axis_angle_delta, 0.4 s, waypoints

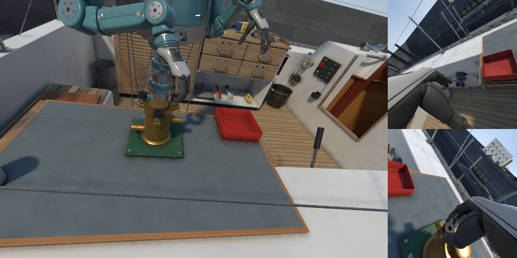R 382 -283 177, 0 -1 -100, 97 -23 0, 19, tips 15 29 124, 24 63 125, 7 64 124. L 368 179 285, 0 0 -100, -100 0 0, 96, tips 15 12 123, 21 -106 124, 4 -106 125. Base. Camera 721 -654 464, -43 65 -63, 73 66 19

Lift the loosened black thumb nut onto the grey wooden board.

right position: 0.0 0.1 -0.1; rotation: 0.00 0.01 1.00 52.2; gripper: 0.4; thumb: 0.2 2.3 -0.8; index: -0.1 -1.0 -0.3; middle: 0.0 -0.8 -0.3
left position: 0.1 0.0 0.0
base: 0.1 0.0 0.1
